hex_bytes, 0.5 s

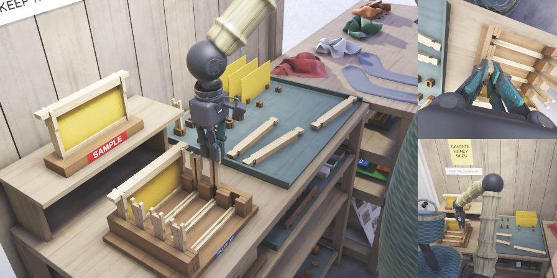R -22 572 823, 0 100 -1, -60 0 -80, 10. Base. Camera 1614, -3 55 84, 100 5 0

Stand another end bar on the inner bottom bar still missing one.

8018019DA800800800FFF800800800
